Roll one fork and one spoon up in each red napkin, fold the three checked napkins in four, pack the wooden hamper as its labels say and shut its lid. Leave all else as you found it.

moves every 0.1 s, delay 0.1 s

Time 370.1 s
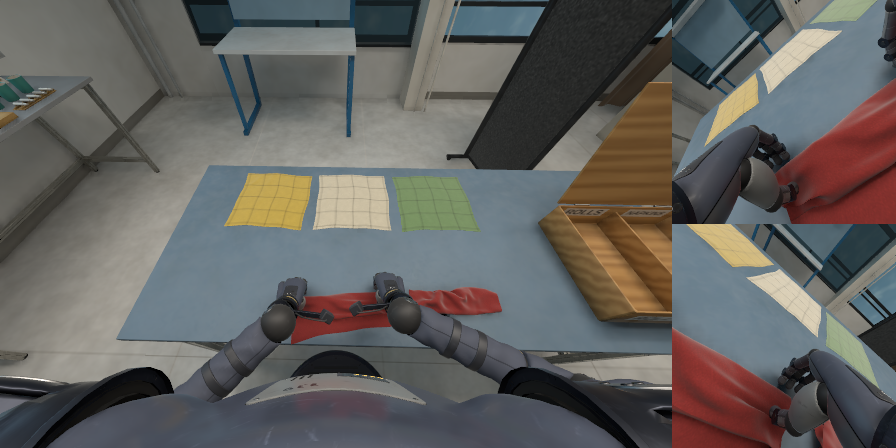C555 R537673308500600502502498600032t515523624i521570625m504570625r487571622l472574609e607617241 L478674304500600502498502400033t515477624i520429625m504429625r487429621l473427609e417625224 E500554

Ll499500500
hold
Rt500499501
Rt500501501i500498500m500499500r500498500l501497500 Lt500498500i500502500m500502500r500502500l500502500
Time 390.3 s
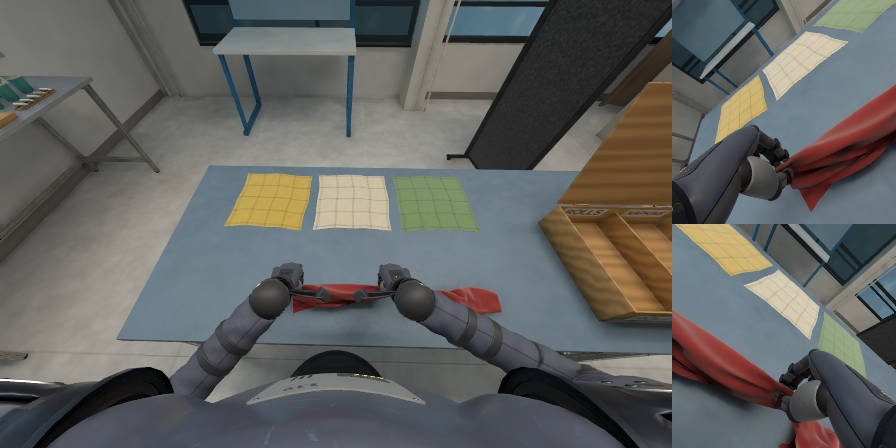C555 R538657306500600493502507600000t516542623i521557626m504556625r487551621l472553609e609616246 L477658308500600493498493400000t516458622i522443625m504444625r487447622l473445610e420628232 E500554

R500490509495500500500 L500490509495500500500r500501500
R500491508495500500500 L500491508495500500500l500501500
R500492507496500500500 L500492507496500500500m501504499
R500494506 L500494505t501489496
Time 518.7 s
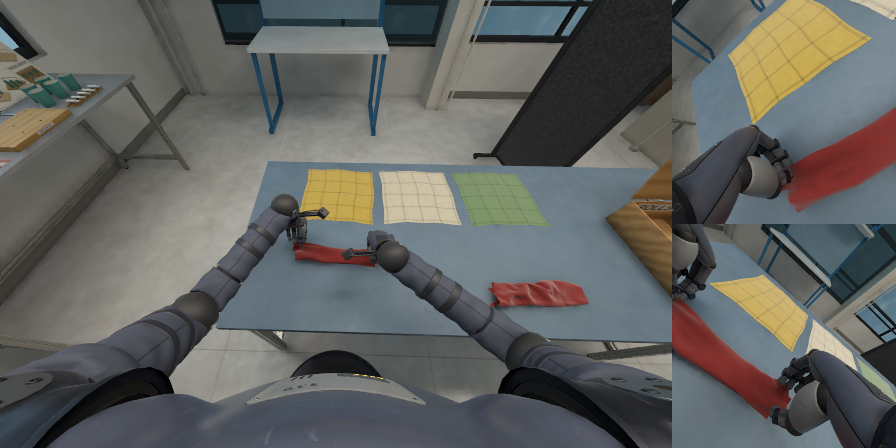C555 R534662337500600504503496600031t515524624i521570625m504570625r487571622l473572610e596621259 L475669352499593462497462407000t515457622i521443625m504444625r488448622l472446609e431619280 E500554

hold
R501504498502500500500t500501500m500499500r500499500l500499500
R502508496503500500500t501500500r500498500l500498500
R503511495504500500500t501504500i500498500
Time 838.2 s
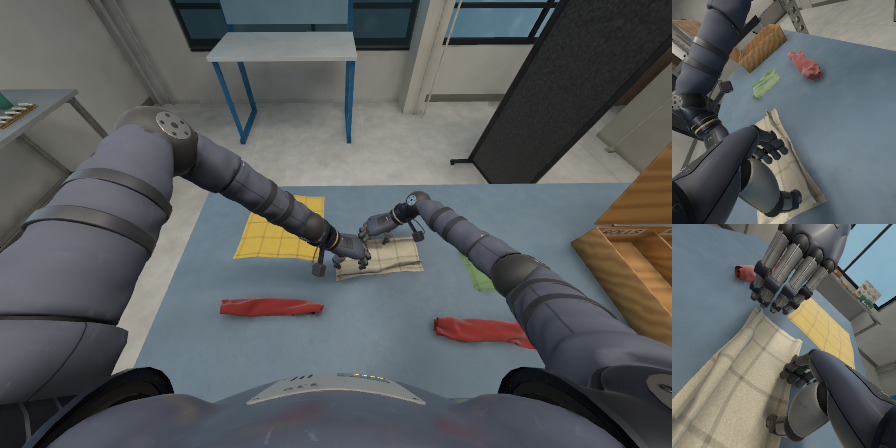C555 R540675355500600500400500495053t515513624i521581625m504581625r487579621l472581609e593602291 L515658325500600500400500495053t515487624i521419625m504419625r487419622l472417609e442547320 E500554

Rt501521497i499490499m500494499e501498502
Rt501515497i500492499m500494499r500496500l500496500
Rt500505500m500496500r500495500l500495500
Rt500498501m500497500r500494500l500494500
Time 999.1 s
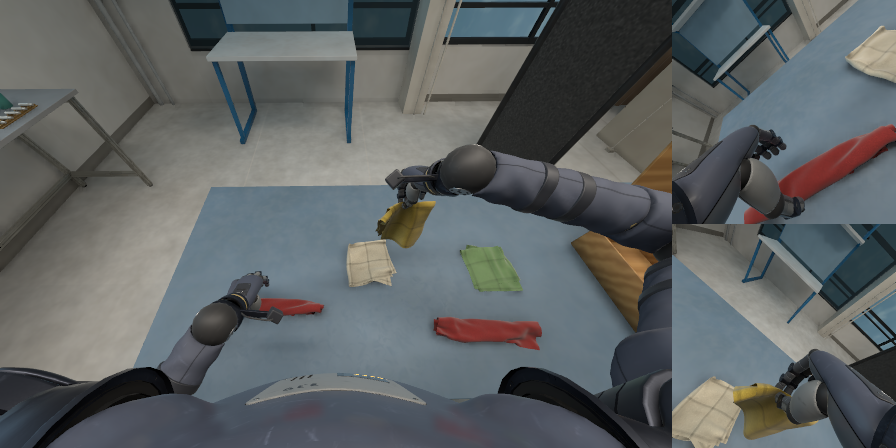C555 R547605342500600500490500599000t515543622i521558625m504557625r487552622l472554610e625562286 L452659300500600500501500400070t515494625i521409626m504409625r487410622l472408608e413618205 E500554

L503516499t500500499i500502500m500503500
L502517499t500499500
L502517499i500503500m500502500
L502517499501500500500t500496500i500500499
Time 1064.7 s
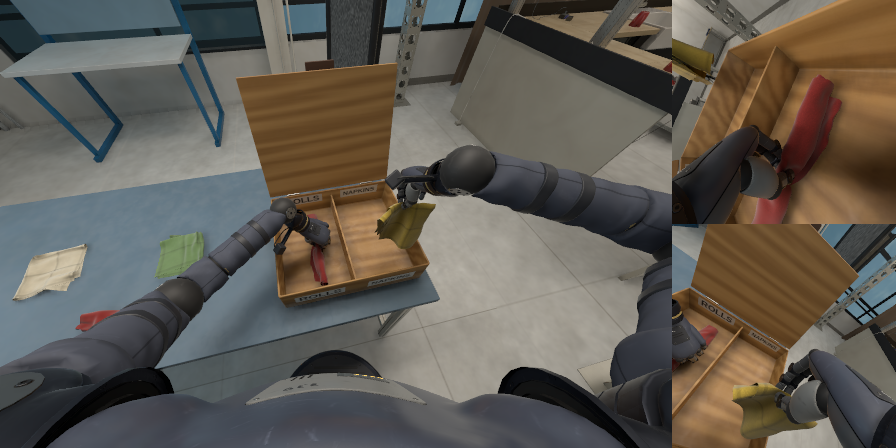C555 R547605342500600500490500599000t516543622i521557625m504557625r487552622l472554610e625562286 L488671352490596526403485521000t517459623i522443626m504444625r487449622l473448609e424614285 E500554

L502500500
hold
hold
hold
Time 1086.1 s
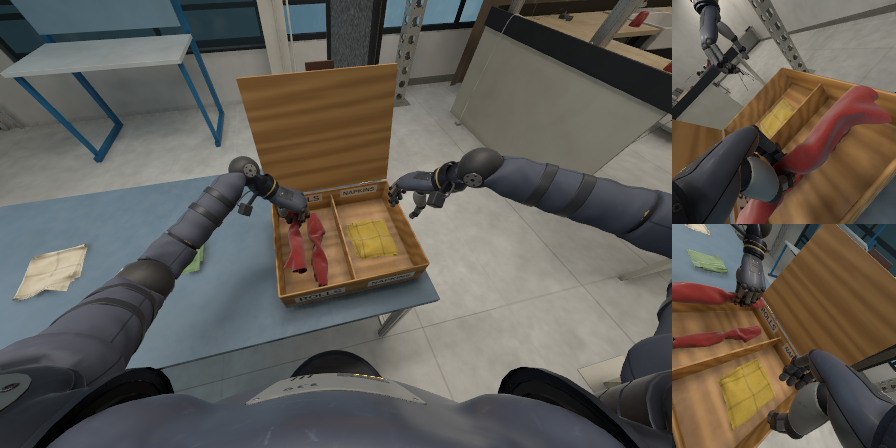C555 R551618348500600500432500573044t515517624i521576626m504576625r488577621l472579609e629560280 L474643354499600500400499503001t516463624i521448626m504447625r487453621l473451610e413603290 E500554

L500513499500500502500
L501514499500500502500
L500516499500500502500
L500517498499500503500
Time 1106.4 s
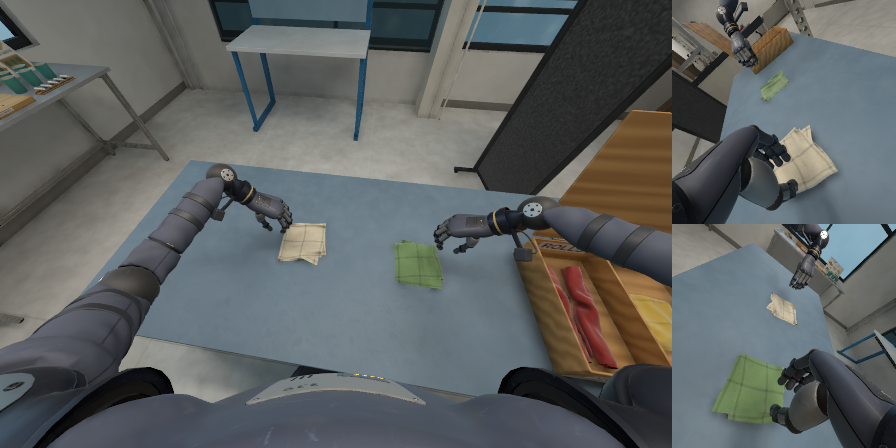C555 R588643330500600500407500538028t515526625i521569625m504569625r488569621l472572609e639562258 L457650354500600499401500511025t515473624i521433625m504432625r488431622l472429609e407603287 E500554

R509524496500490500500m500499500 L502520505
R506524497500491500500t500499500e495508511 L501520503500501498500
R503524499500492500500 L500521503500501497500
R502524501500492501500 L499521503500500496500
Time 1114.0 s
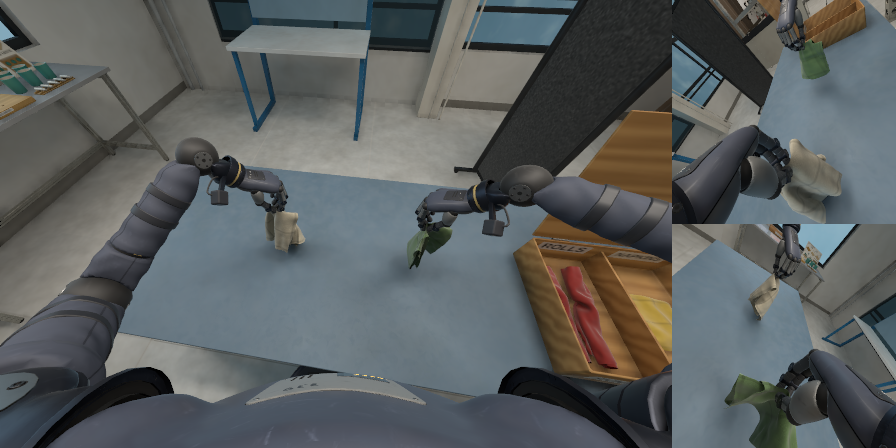C555 R565619333500600500418500557000t516543622i520557625m504556624r487553621l472555609e638556263 L463618348500600500408500461000t516455622i521442625m504446624r488448622l472446609e398599281 E500554

R486488502500515500500 L491489495500485500500
R487490501500515500500 L491490495500485500500
R487491501500514500500 L492491495500486500500t501492497
R487491501500514500500 L492492496500486500500
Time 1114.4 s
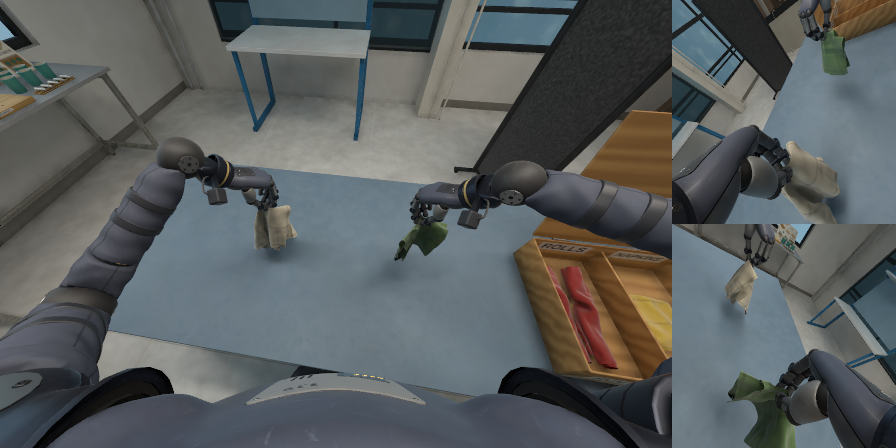C555 R558613334500600500434500575000t516543622i520557625m504556624r487553621l472555609e637555266 L458612346500600500420500440000t516455622i521442625m504446624r488448622l472446609e394598278 E500554

R487492502500514500500 L492493496500486500500
R486493502500514500500 L492493496500486500500
R487494502500514500500 L493494497500487501500
R487494502500513500500e491498518 L494495497500487501500
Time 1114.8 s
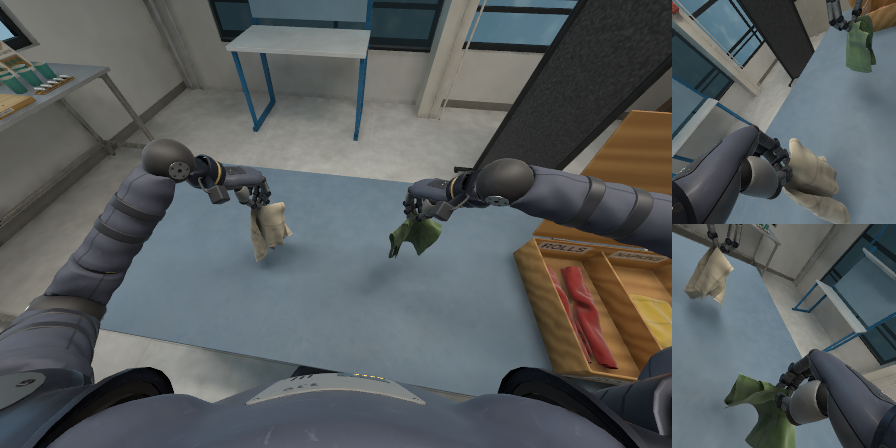C555 R553610335500600500449500586000t516543622i520557625m504556624r487553621l472555609e634556272 L455610345501600500433500426000t516455622i521442625m504446624r488448622l472446609e391598275 E500554

R488495501500513500500 L494495496500487500500r500501500
R489495501500512500500 L494495497500488500500
R489496501500512500500 L494496497500489500500
R489496501500511500500 L495496497500489500500
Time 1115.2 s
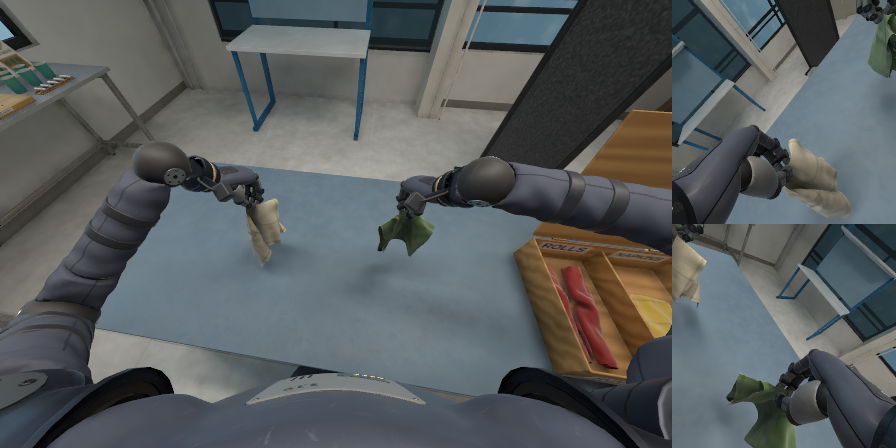C555 R548607335500600500467500594000t515543622i520557625m504556624r487553621l472555609e630556280 L452607343500600500448500414000t516455622i521442625m504446624r488448622l472446609e390597273 E500554

R490497501500510500500 L495497498500489500500
R491498501500510500500 L495498498500490500500
R491498501500510500500 L496499498500491500500
R492498501500509500500 L496499498500492500500
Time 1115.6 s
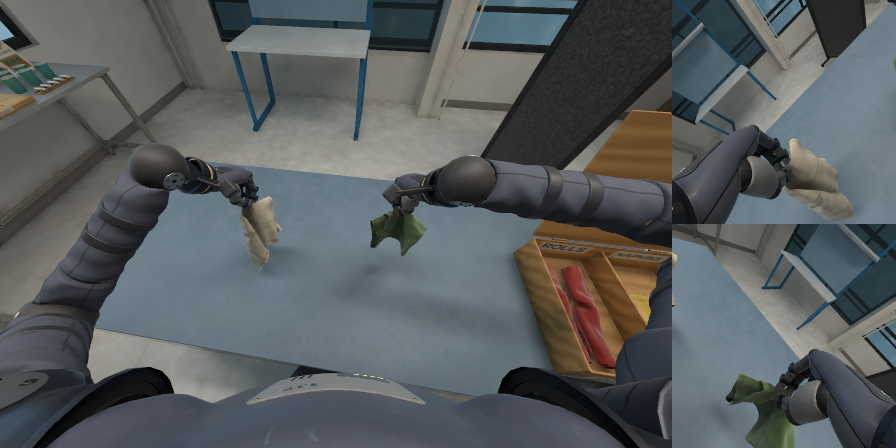C555 R543606336500600500484500599000t515543622i520557625m504556624r487553621l472555609e625557287 L450606342500600500464501407000t516455622i521442625m504446624r488449622l472446609e390598272 E500554

R493499501500507499500 L497499498500492500500
R494500501500506499500 L497499498499493501500
R496500500500504500500
R499500500 L500500500500499500500
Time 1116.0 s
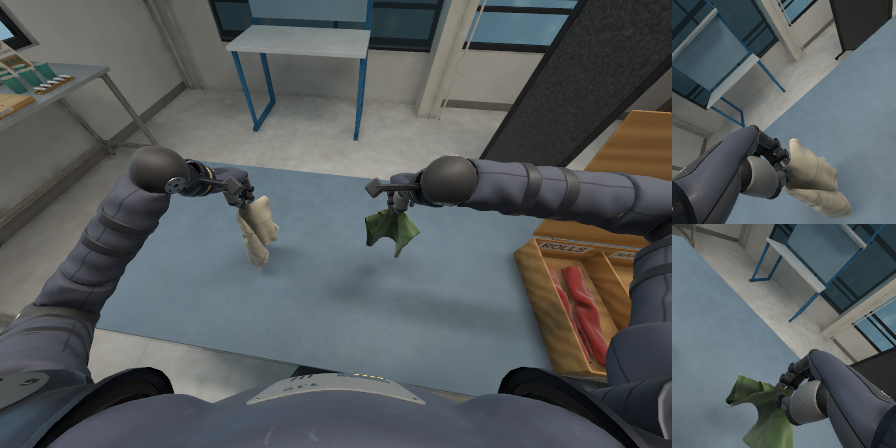C555 R540605336500600500496500600000t515543622i520557625m504556624r487553621l472555609e620557293 L448605341500600500476500403000t516455622i521442625m504446624r488449622l472446609e390598273 E500554

L500500500
hold
hold
hold
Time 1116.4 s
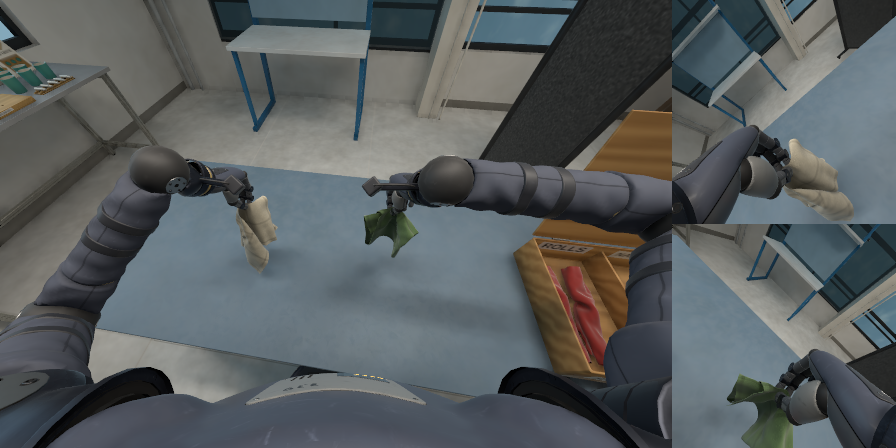C555 R539605336500600500497500600000t515543622i520557625m504556624r487553621l472555609e620557293 L448605341500600500477500403000t516455622i521442625m504446624r488449622l472446609e390598273 E500554

hold
hold
hold
hold
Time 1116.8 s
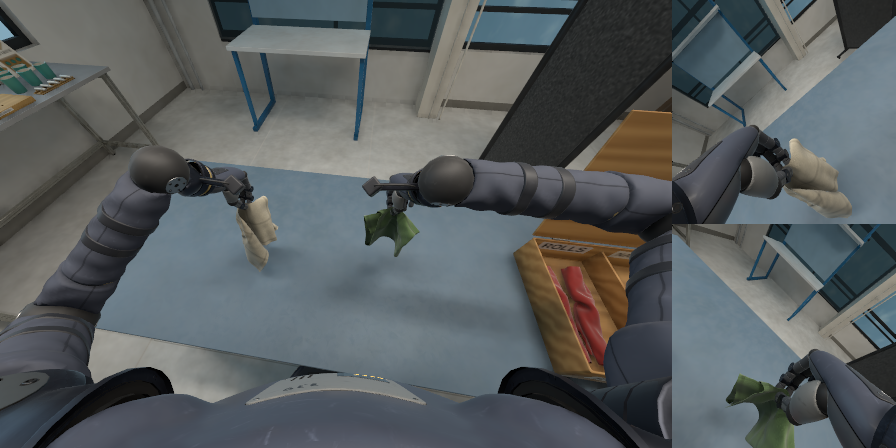C555 R540605336500600500497500600000t515543622i520557625m504556624r487553621l472555609e620557293 L448605341500600500477500403000t516455622i521442625m504446624r488449622l472446609e390598272 E500554

hold
hold
hold
hold
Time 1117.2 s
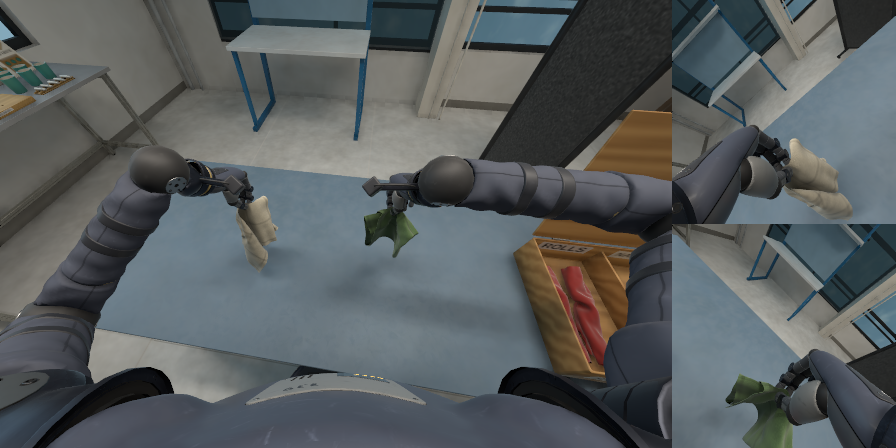C555 R540605336500600500497500600000t515543622i520557625m504556624r487553621l472555609e620557293 L448605341500600500477500403000t516455622i521442625m504446624r488449622l472446609e390598272 E500554

hold
hold
hold
hold
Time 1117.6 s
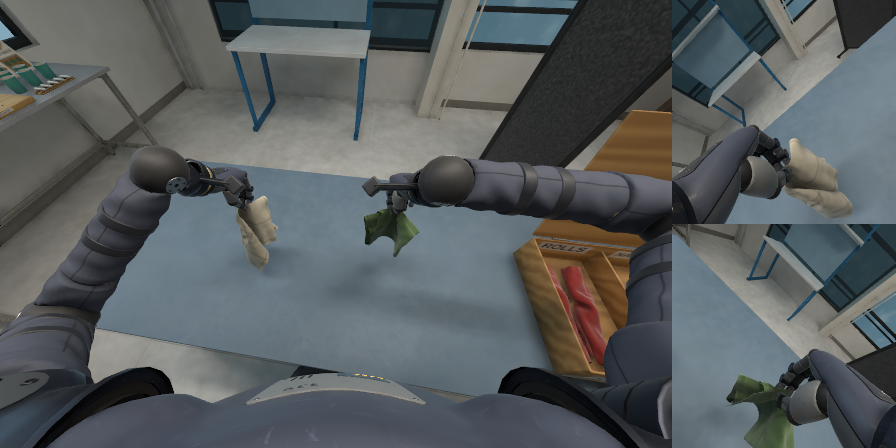C555 R540605336500600500497500600000t515543622i520557625m504556624r487553621l472555609e620557293 L448605341500600500477500403000t516455622i521442625m504446624r488449622l472446609e390598272 E500554

hold
hold
hold
hold
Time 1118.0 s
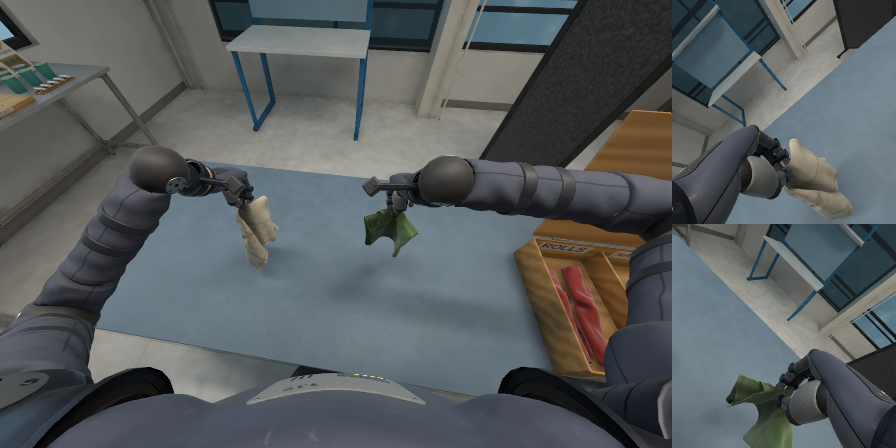C555 R540605336500600500497500600000t515543622i520557625m504556624r487553621l472555609e620557293 L448605341500600500477500403000t516455622i521442625m504446624r488449622l472446609e390598272 E500554

hold
hold
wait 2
B500500501
B500500505
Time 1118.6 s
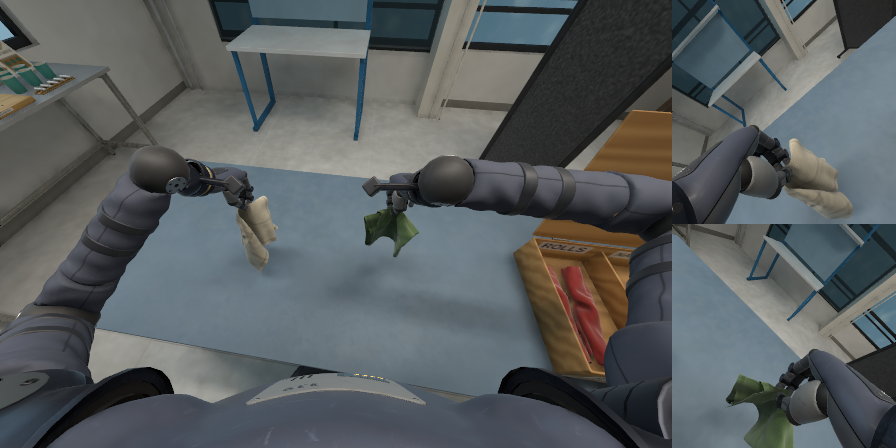C555 R540605336500600500497500600000t515543622i520557625m504556624r487553621l472555609e620557293 L448605341500600500477500403000t516455622i521442625m504446624r488449622l472446609e390598272 E500554

B499500512
B498500521
L499500499 B498500528
R498499499 B498500535
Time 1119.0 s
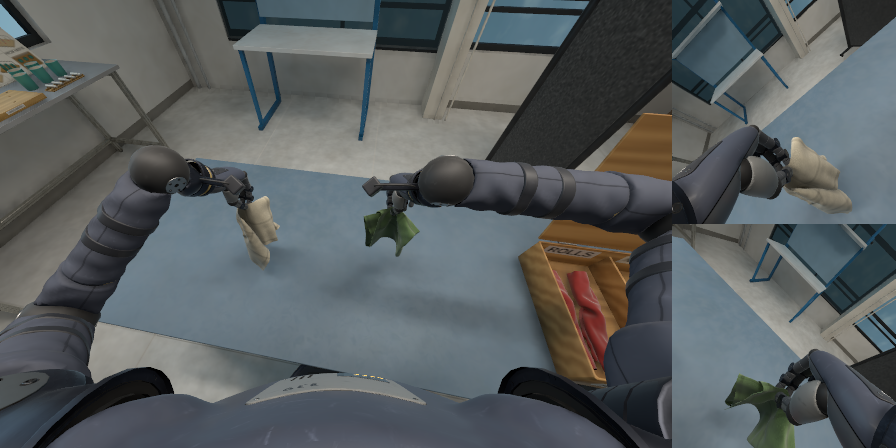C555 R539605336500600500497500600000t515543622i520557625m504556624r487553621l472555609e619557293 L448605341500600500477500403000t516455622i521442625m504446624r488449622l472446609e389598272 E500554

L498500499 B497500541
B496500548
B496500554
R499499500 B496500560
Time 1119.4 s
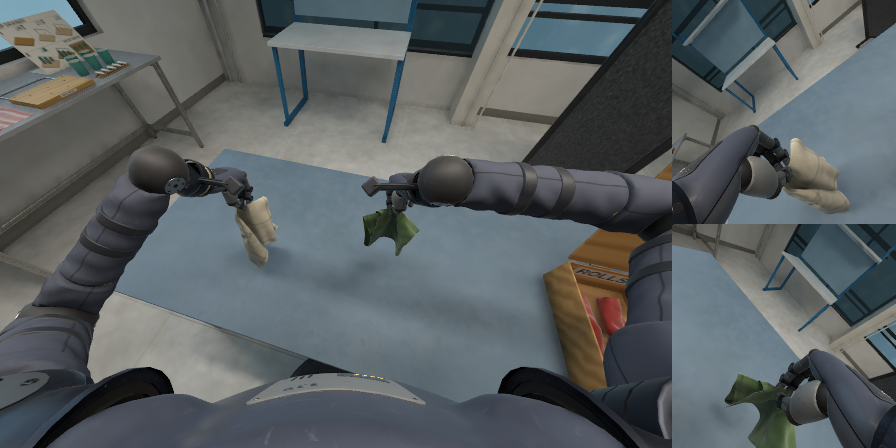C555 R539605336500600500497500600000t515543622i520557625m504556624r487553621l472555609e618557295 L448605341500600500477500403000t516455622i521442625m504446624r488449622l472446609e388598269 E500554

B495500564
R499500500 B495500569
B495500573
B495500577
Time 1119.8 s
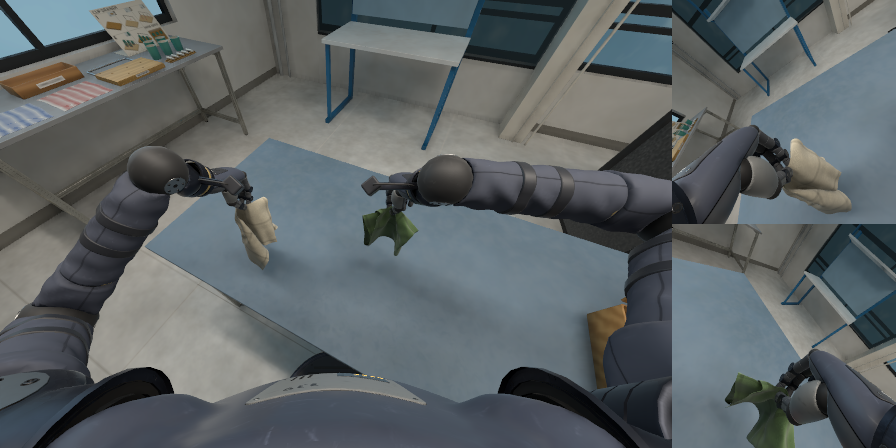C555 R539605337500600500497500600000t515543622i520557625m504556624r487553621l472555609e619557293 L448605341500600500477500403000t515455622i521442625m504446624r488449622l472446609e389598272 E500554

B494500580
L499499499 B494499583
B494499584
B494499585
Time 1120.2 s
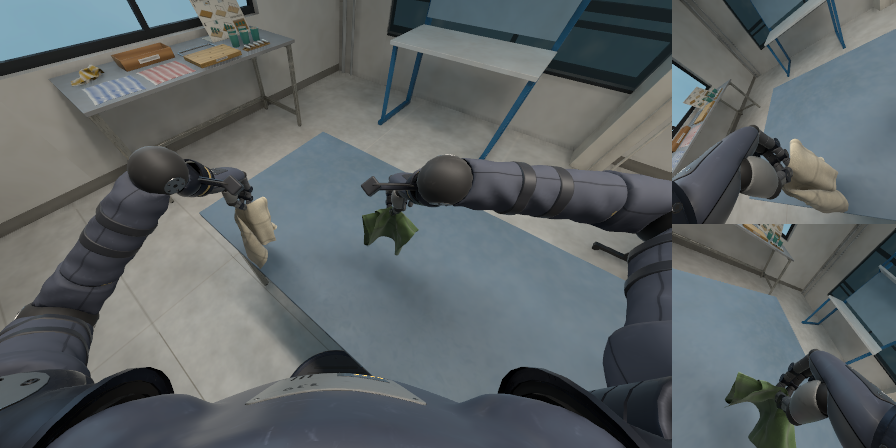C555 R539605336500600500497500600000t515543622i520557625m504556624r487553621l472555609e619557293 L448605341500600500477500403000t515455622i521442625m504446624r488449622l472446609e389598272 E500554

B493499585
L501500500500499500500 B494499585
B494500584
B494499582
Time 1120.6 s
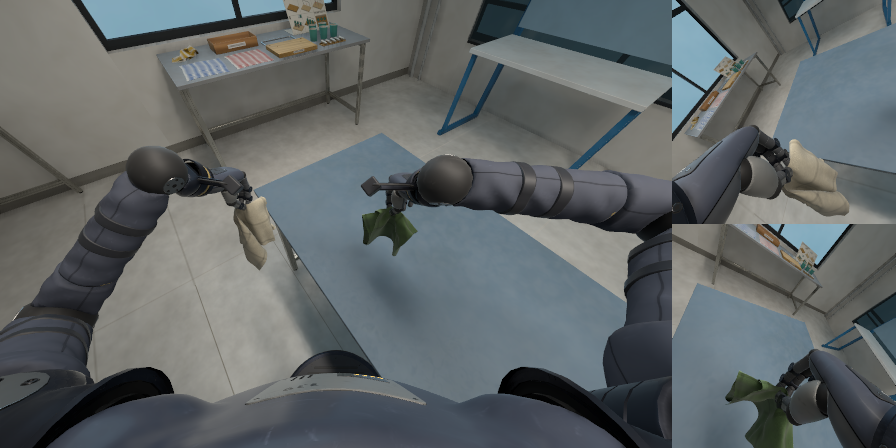C555 R539605336500600500497500600000t516543622i520557625m504556624r487553621l472555609e617557296 L447605341500600500477500403000t515455622i521442625m504446624r488449622l472446609e388598268 E500554

B494500580
B495500577
B495500573
B495500569
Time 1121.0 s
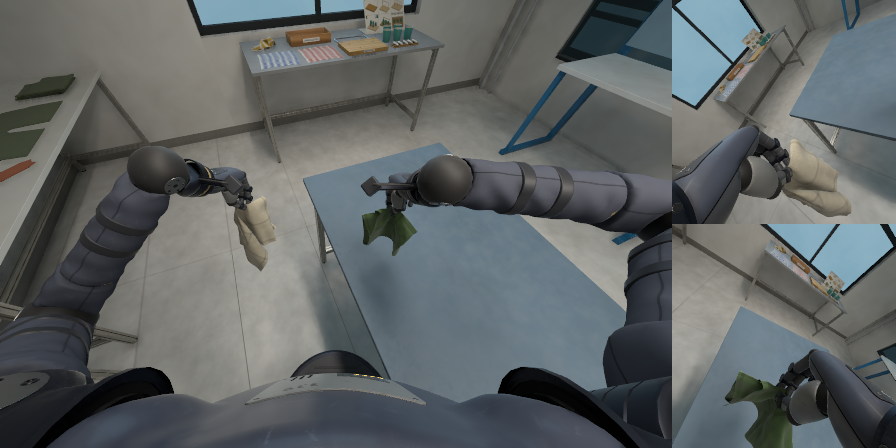C555 R539605337500600500497500600000t516543622i520557625m504556624r487553621l472555609e620557293 L448605341500600500478500403000t515455622i521442625m504446624r488449622l472446609e390598272 E500554

B495500565
B495500560
B496500554
B497500548
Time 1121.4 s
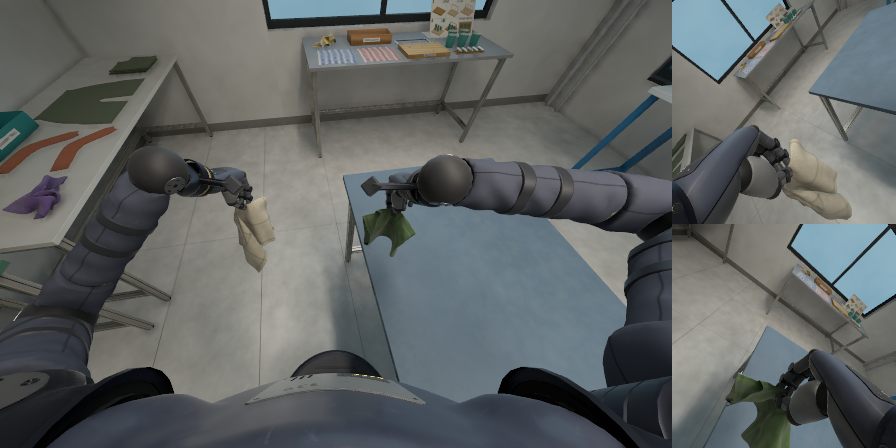C555 R539605337500600500497500600000t516543622i520557625m504556624r487553621l472555609e619557293 L448605341500600500478500403000t515455622i521442625m504446624r488449622l472446609e390598272 E500554

R501500500 L501500500 B497500541
B497500534
L502500500500501500500 B498500527
B499500521
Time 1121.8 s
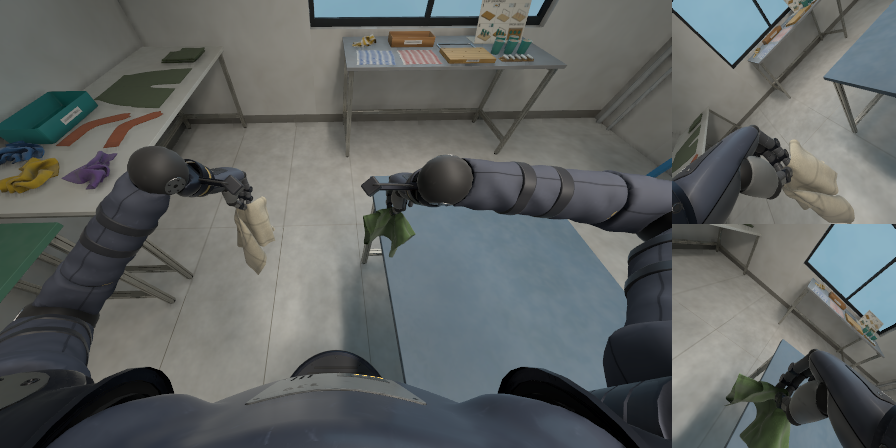C555 R539605336500600500497500600000t516543622i520557625m504556624r487553621l472555609e620557293 L448605341500600500478500403000t515455622i521442625m504446624r488449622l472446609e390598272 E500554

R501500500 B499500513
R502500500 L501500501
B496500501
B488500500
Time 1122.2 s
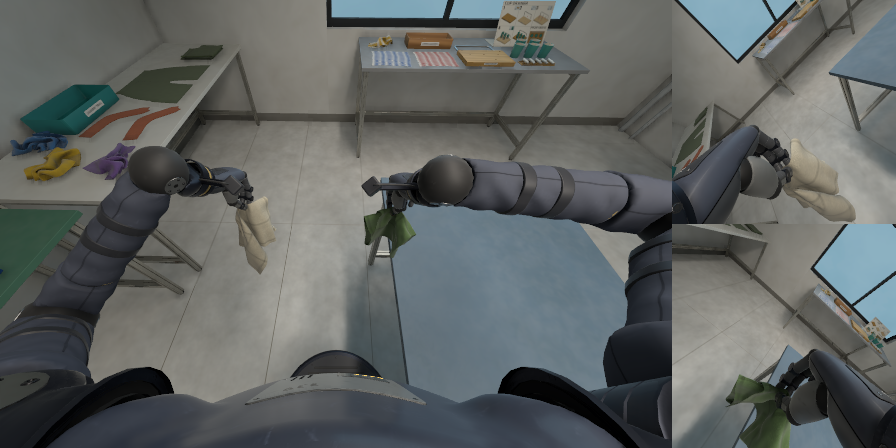C555 R540605336500600500497500600000t516543622i520557625m504556624r487553621l472555609e620557293 L448605341500600500477500403000t515455622i521442625m504446624r488449622l472446609e390598272 E500554

B477500500
B468500499
B460500500
B452500500
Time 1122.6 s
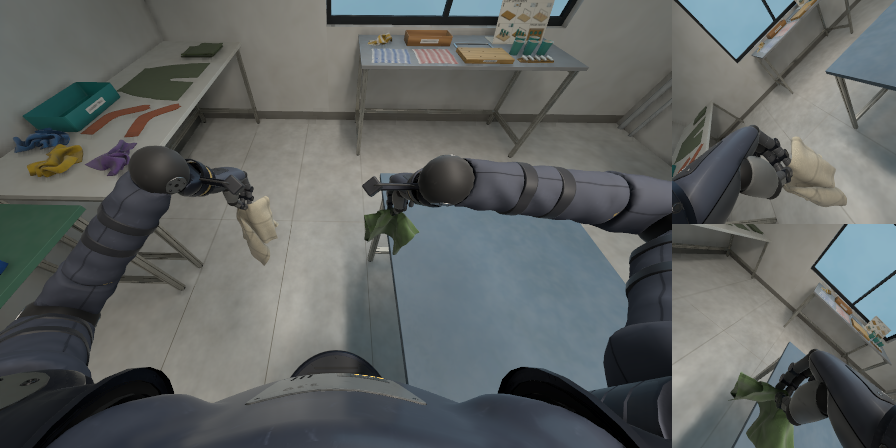C555 R540606336500600500497500600000t516543622i520557625m504556624r487553621l472555609e620557292 L448606341500600500477500403000t515455622i521442625m504446624r488449622l472446609e390598271 E500554

B445500500
B439500500
B435500500
B432500500
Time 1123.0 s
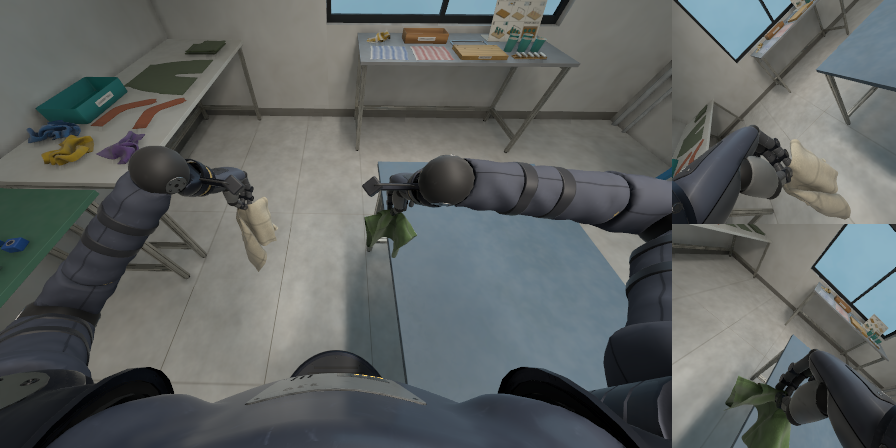C555 R540605336500600500497500600000t516543622i520557625m504556624r487553621l472555609e620557289 L448606341500600500477500403000t515455622i521442625m504446624r488449622l472446609e390598268 E500554

B431500500
B430500500
B431500500
B434500500
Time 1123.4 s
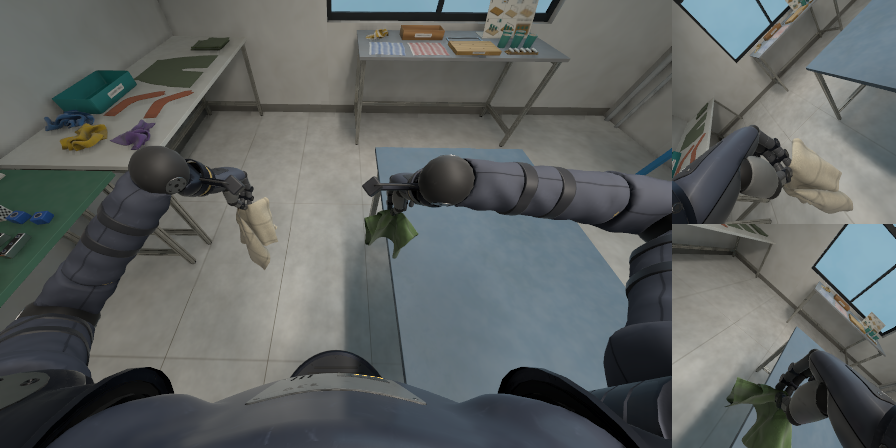C555 R540605336500600500497500600000t516543622i520557625m504556624r487553621l472555609e620557293 L448605341500600500477500403000t515455622i521442625m504446624r488449622l472446609e390598273 E500554

B439500500
B444500499
B450500499
B457500500
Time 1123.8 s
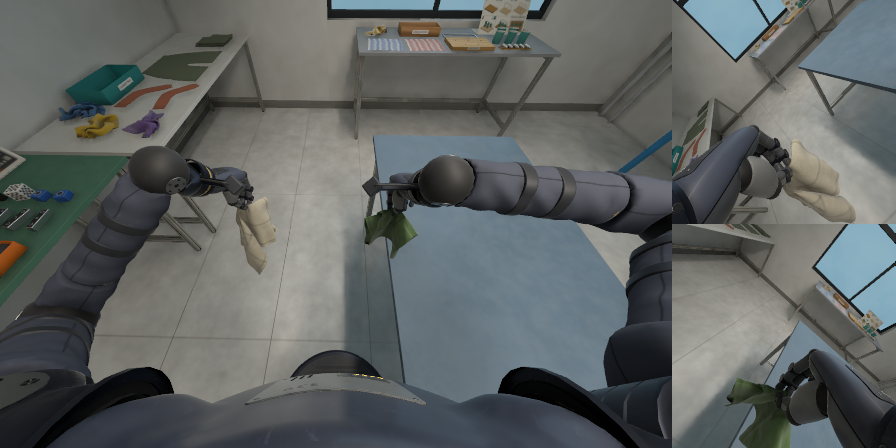C554 R540605337500600501497499600000t516543622i520557625m504556624r487553621l472555609e620558294 L448605342500600500477500403000t515455622i521442625m504446624r488449622l472446609e390598273 E500554

B466500500
B475500500
B485500500
L500501503
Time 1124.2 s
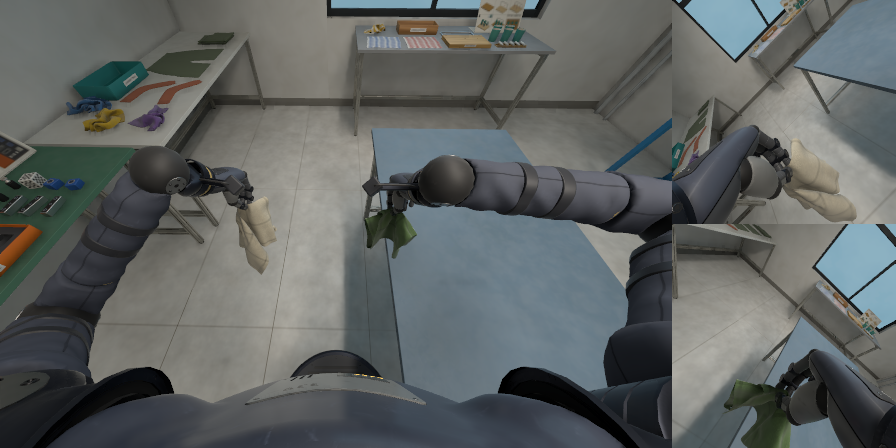C554 R540605337500600501497499600000t516543622i520557625m504556624r487553621l472555609e620558293 L448605342500600500477500403000t515455622i521442625m504446624r488449622l472446609e390598272 E500554

hold
hold
hold
hold
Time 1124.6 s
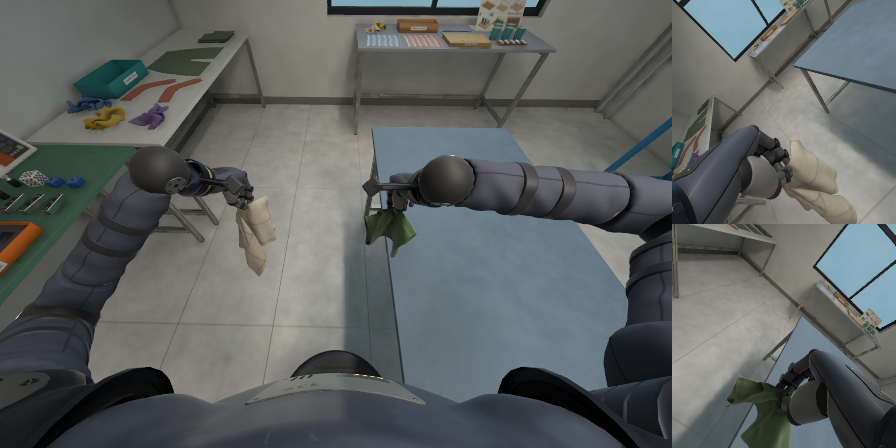C555 R540605336500600500497500600000t516543622i520557625m504556624r487553621l472555609e620557293 L448605341500600500477500403000t515455622i521442625m504446624r488449622l472446609e390598272 E500554

hold
hold
hold
hold
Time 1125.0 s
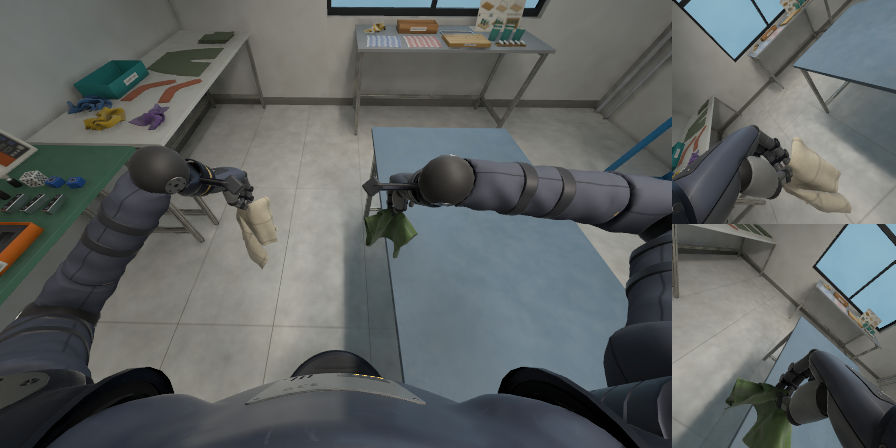C555 R540605337500600500497500600000t516543622i520557625m504556624r487553621l472555609e620557293 L448605341500600500477500403000t515455622i521442625m504446624r488449622l472446609e390598273 E500554

hold
hold
hold
hold
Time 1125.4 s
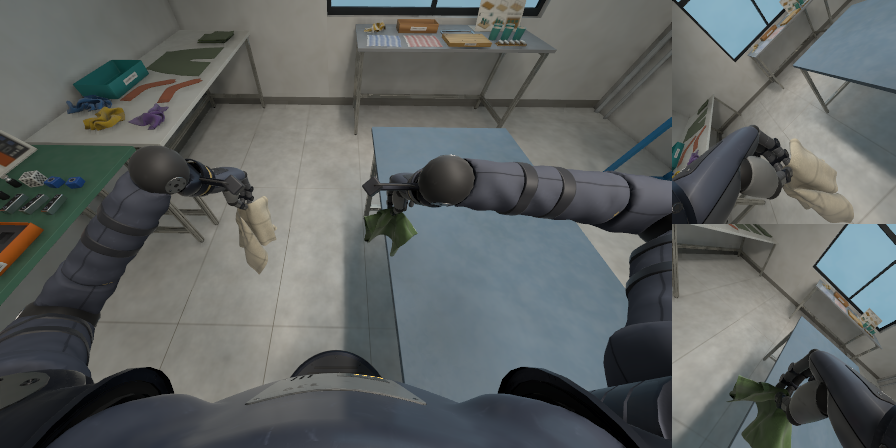C555 R540605336500600500497500600000t516543622i520557625m504556624r487553621l472555609e620557293 L448605341500600500477500403000t515455622i521442625m504446624r488449622l472446609e390598272 E500554

hold
hold
hold
hold
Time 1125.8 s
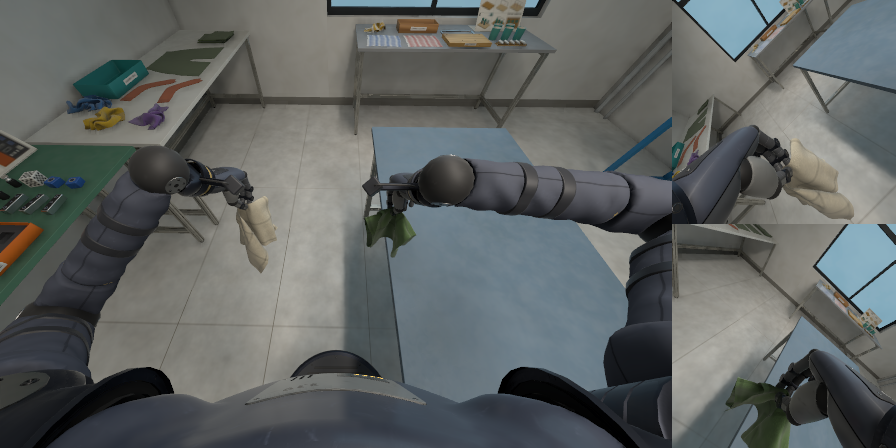C555 R540605336500600500497500600000t516543622i520557625m504556624r487553621l472555609e620557293 L448605341500600500477500403000t515455622i521442625m504446624r488449622l472446609e390598272 E500554

hold
hold
hold
hold
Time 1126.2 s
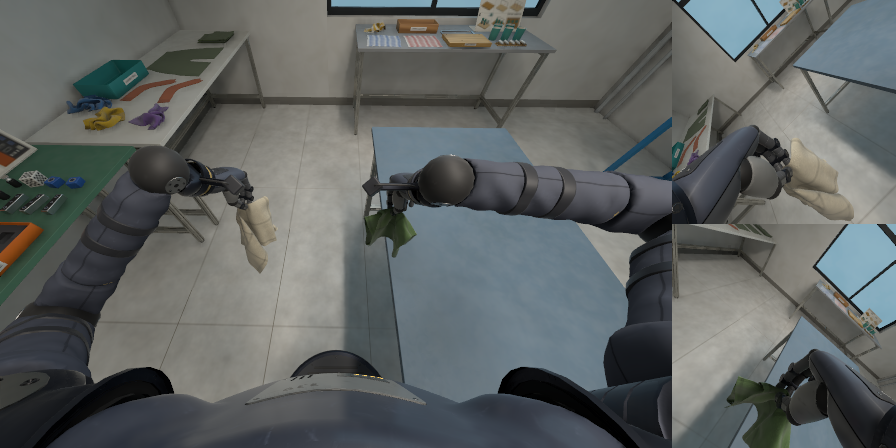C555 R540605336500600500497500600000t516543622i520557625m504556624r487553621l472555609e620557293 L448605341500600500477500403000t515455622i521442625m504446624r488449622l472446609e390598272 E500554

hold
hold
hold
hold
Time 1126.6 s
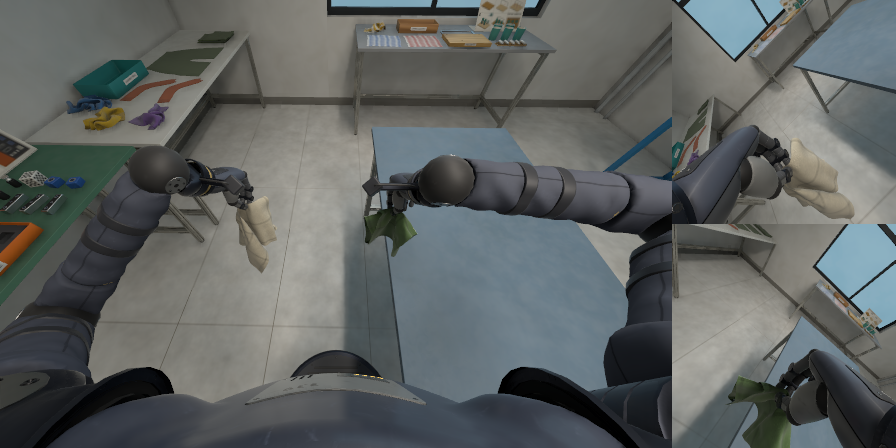C555 R540605336500600500497500600000t516543622i520557625m504556624r487553621l472555609e620557293 L448605341500600500477500403000t515455622i521442625m504446624r488449622l472446609e390598272 E500554

hold
hold
hold
hold
